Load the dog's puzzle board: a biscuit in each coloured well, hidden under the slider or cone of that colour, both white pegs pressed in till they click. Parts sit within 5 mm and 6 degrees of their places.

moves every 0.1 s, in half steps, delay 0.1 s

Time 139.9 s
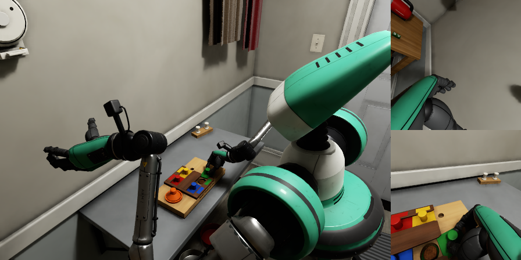C530 R516680466448584486472499596006t515531624i516559625m506545563r490543556l478541551e610604494 L428578374433503575569465563096t515512623i521394624m504394625r487393622l472396602e481639309

R496500498501504501500
R496500493501508501500
R498498489500510500500
R499498487500512500500
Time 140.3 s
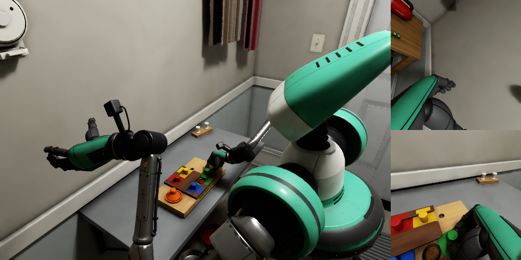C530 R515680465447584488476498597006t515531624i516559625m506545563r490543556l478541551e607604494 L429578374433503575569465563096t515512623i521394624m504394625r487393622l472396602e481639309

R501500489500514500500
R502500490500514500500
R500500494
R500500497500504500500
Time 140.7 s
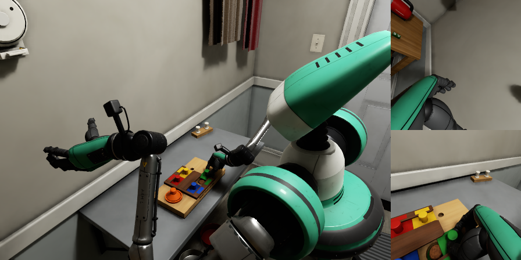C530 R515680463446584493485498599006t515531624i516559625m506545563r490543556l478541551e602606493 L428578374433503575569465563096t515512623i521394624m504394625r487393622l472396602e481639309

hold
hold
R492498491
R485498481
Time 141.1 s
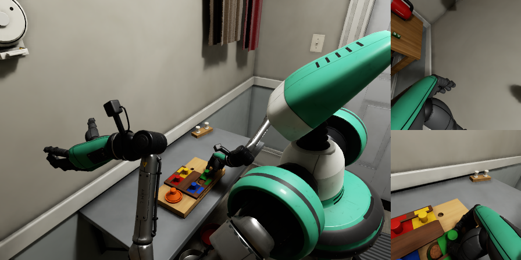C530 R515680463446584494486498599006t515531624i516559625m506545563r490543556l478541551e601606493 L428578374433503575569465563096t515512623i521394624m504394625r487393622l472396602e481639309

R481498474
R479500471
R482500471
R486500475
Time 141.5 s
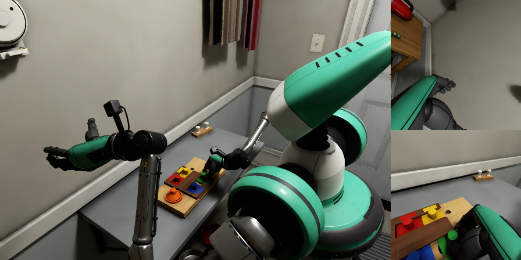C530 R510680457446584494486498599006t515531624i516559625m506545563r490543556l478541551e595607492 L428578374433503575569465563096t515512623i521394624m504394625r487393622l472396602e481639309

R491498487500498500500
R496498496
hold
R501500499
Rt500508498i501492497
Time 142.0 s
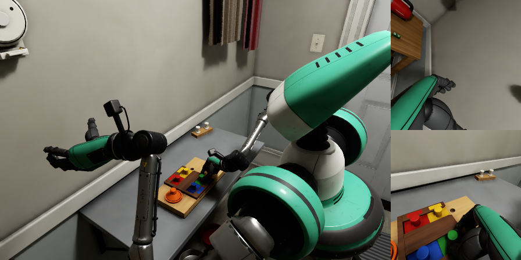C530 R509679455446584493485498599006t515531624i516559625m506545563r490543556l478541551e591608491 L428578374433503575569465563096t515512623i521394624m504394625r487393622l472396602e481639309

Rt500503499i500497499
Rt500499500i500501500
Rt500499500i500501500
Rt500498500i500502500
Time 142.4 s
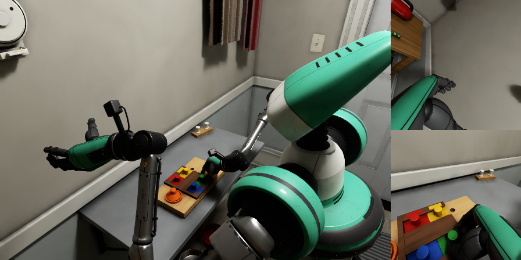C530 R509680455446584493485498599008t515530624i516560625m506545563r490543556l478541551e591608491 L428578374433503575569465563096t515512623i521394624m504394625r487393622l472396602e481639309

Rt500498500i499502500
Rt500494500i499507500m500500502r500499501l500499501
Rt500496500r500499502l500499504
Ri500505500m500499507r500498506l500499503
Rt500497501i500503500m500499504r500499504l501499506
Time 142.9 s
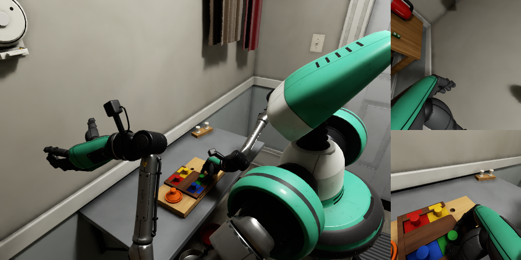C530 R509680455446584493485498599015t515526624i515566625m506545564r490542558l478540554e591608491 L428578374433503575569465563096t515512623i521394624m504394625r487393622l472396602e481639309

R500496500t500495501i500505500m500499507r500499507
R500476500t499493501i500507500m500500505l501499504
R500458508500502500500t499493500i500504500m500500505r500499503
R499456541500506500500t500499500i500501500r500500501
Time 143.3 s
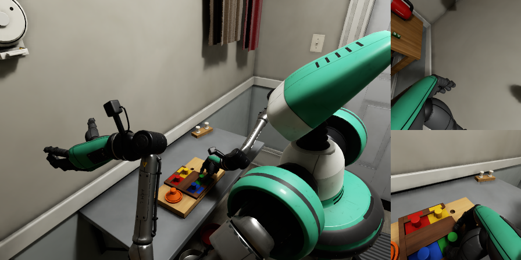C530 R509676455446584493485498599022t515521625i515572625m506544572r490540565l479539559e591607491 L428578374434503575569465563096t515512623i521394624m504394625r487393622l472396602e481639309

R501466575500512500500t500502500r500500501
R502478598499514501500t500503500e553478508
R502486606499516501500e552484507
R501490608501516501500
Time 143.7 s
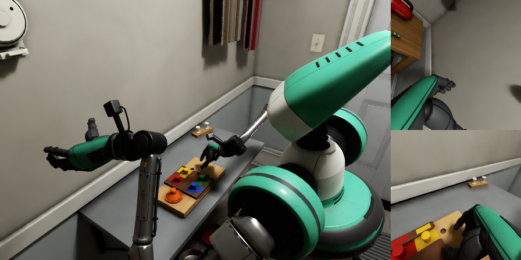C530 R509670471446584498494499600022t515521625i515572625m507544574r490540566l479539559e600602493 L428578374434503575569465563096t515512623i521394624m504394625r487393622l472396602e481639309

R501494608501516501500
R501496608500516500500
R501496608500516500500
R502498606501516501500
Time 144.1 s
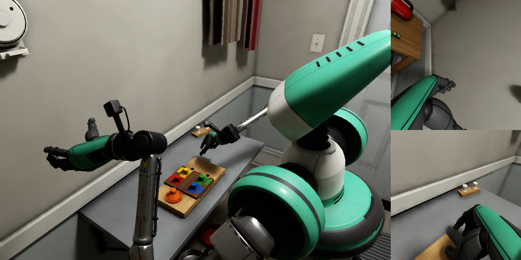C530 R509669495446584504505499600021t515522625i515572625m507544574r490540566l479539559e609601494 L428578374434503575569465563096t515512623i521394624m504394625r487393622l472396602e482639309

R502500606500518503500
R501500608500518503500e500498500
R499500606501516501500e492496500
R499500606501516501500
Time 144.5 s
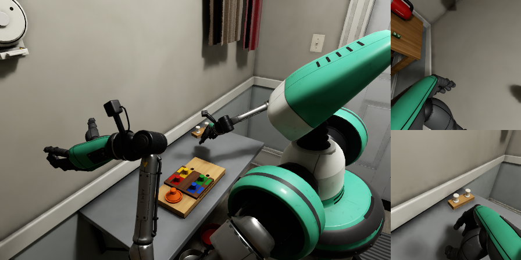C530 R509669518445583511518499598021t515522625i515572625m507544574r490540566l479539559e611602494 L429578374433503575569465563096t515512623i521394624m504394625r487393622l472396602e482639309

R501504608500516500500
R502508606500516500500
R501510605501516501500
R499510600501516501500
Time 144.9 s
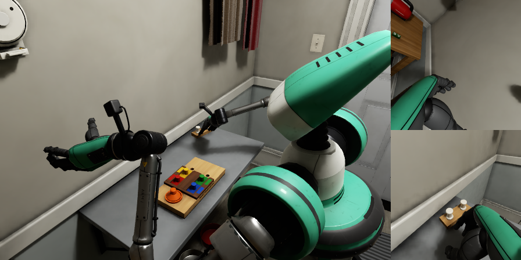C530 R509670541447583516528499596021t515522625i515572625m507544574r490540566l479539559e607603494 L428578374433503575569465563096t515512623i521394624m504394625r487393622l472396602e481639309

R500512592501516501500
R501510572500512500500
R499506550500508500500
R497502524
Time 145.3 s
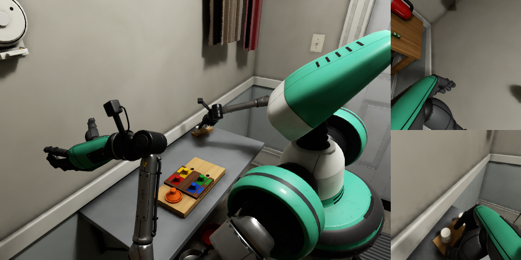C530 R509673559448583521537500593021t515522625i515572625m507544574r490540566l479539559e600606493 L428578374433503575569465563096t515512623i521394624m504394625r487393622l472396602e481639309

R500500506501502501500
hold
hold
R490514507
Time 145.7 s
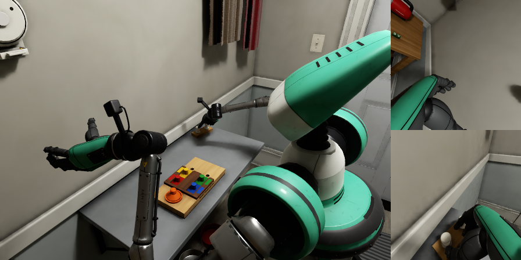C530 R509673561448582522539500592021t515522625i515572625m507544574r490540566l479539559e598607492 L428578374433503575569465563096t515512623i521394624m504394625r487393622l472396602e481639309

R480528513
R478536512
R487536506
R494532503
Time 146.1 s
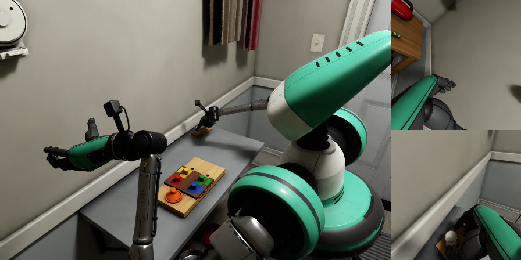C530 R505679563448582522539500592021t515522625i515572625m507544574r490540566l479539559e592610491 L428578374433503575569465563096t515512623i521394624m504394625r487393622l472396602e481639309

R499526501
R499514501
hold
hold
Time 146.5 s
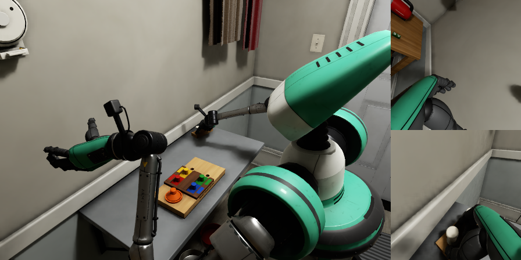C530 R505684564448582522539500592021t515522625i515572625m507544574r490540566l479539559e589614490 L428578374433503575569465563096t515512623i521394624m504394625r487393622l472396602e481639309

Rt500503500i500498500
Rt500505500i500496500
Rt500505500i500496500
Rt500505500i500496500
Rt500505500i500496500
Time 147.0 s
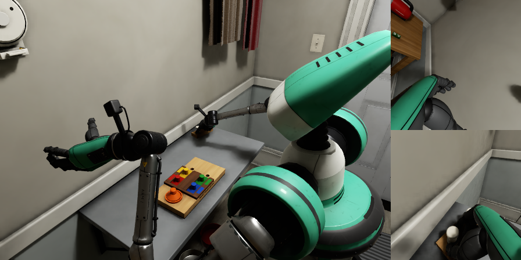C530 R505684564448582522539500592015t515526625i515569625m507544574r490540566l479539559e589614490 L428578374433503575569465563096t515512623i521394624m504394625r487393622l472396602e481639309

Rt500505500i500496500
Rt500505500i500496500
Rt500505500i500496500
Rt500505500i500496500
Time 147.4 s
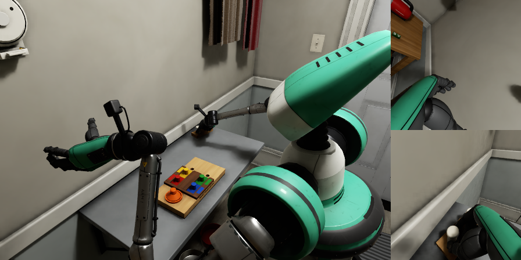C530 R505683564448582522539500592007t515532625i516564625m507544574r490540566l479539559e589614490 L428578374433503575569465563096t515512623i521394624m504394625r487393622l472396602e481639309

Rt500500499i500495500
Rt500504498i500497499
Rt500509497i501493497m500500498r500500498l500501498
Rt501514496i502490496m500500497r500500497l501500497
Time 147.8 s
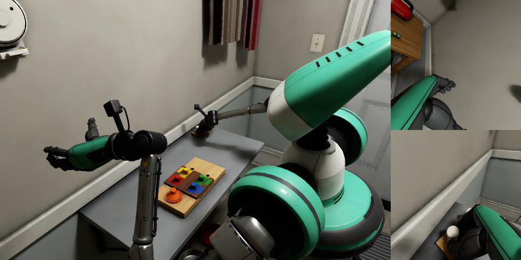C530 R505683564448582522539500592006t515532624i515562626m507544574r490540566l479539559e589614490 L428578374433503575569465563096t515512623i521394624m504394625r487393622l472396602e481639309

Rm500500497l501500497
R500496500t501512497m500500497r500500497l501500497
R500486500t501511497m500500497r500500497
R500472500m500500497l500500498
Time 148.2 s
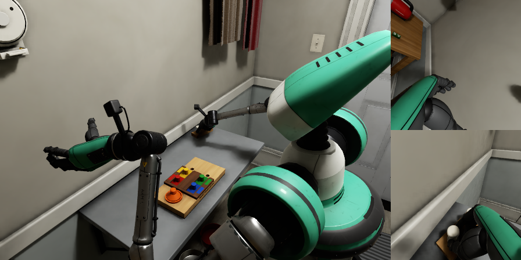C530 R505683564448582522539500592004t515534624i516562625m507544570r490540562l479539556e589614490 L428578374433503575569465563096t515512623i521394624m504394625r487393622l472396602e481639309

R501464499m500500497r500500497l500500498
R501464499
R500478500m500500497r500501497l500501498
R500492500
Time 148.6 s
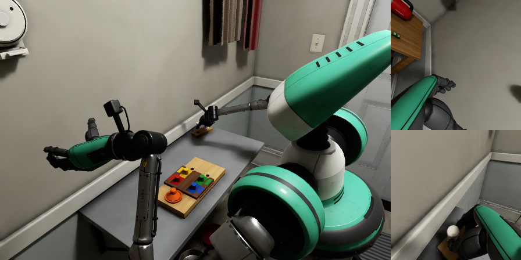C530 R505677564448582522539499592004t515534624i516562625m507544567r490540559l479539553e591611491 L428578374433503575569465563096t515512623i521394624m504394625r487393622l472396602e481639309

Rm500500497
Rm500501498r499501499l500501499
R500498497
R498496477
R497492452500498500500m500500499r500501499l500501499e517480506
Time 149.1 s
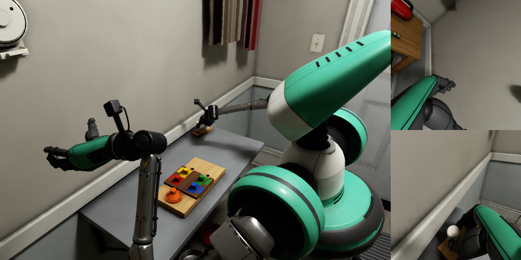C530 R505676563448582522539500592004t515534624i516562625m507545563r490541557l478541552e592610491 L428578374433503575569465563096t515512623i521394624m504394625r487393622l472396602e481639309

R495490426500496500500
R494490408500494500500
R494492398500494500500
R492492393499494499500
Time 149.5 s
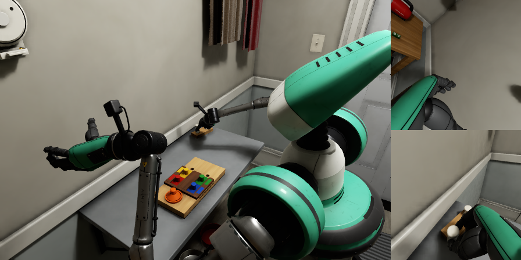C530 R504674549447582521537499593004t515534624i516562625m507545562r490542556l478542551e597606492 L428578374433503575569465563096t515512623i521394624m504394625r487393622l472396602e482639309

R491496392499494499500
R491498392500494500500
R491500392500494500500e490490498
R491500392499494499500
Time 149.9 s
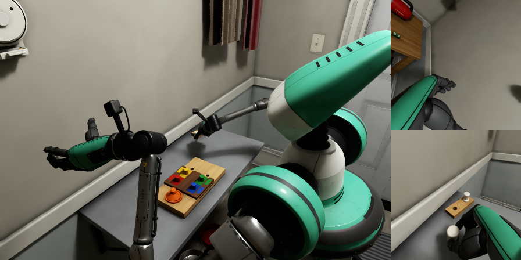C530 R502673527446582519533499594004t515534624i516562625m507545562r490542556l478542551e599604493 L428578374433503575569465563096t515512623i521394624m504394625r487393622l472396602e482639309

R491500392499494499500
R490500390500494500500
R491502389500494500500
R491504392499494499500
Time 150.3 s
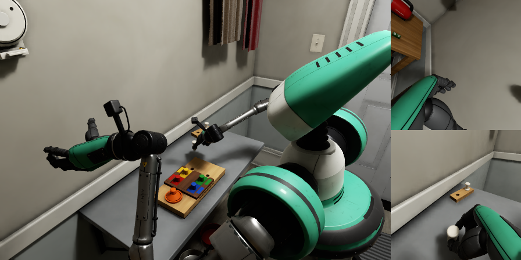C530 R500673504446582517529499596004t515534624i516562625m507545562r490542556l478542551e595603492 L428578374433503575569465563096t515512623i521394624m504394625r487393622l472396602e481639309

R492510399499494499500
R493516406
R494516427500496500500
R495514453
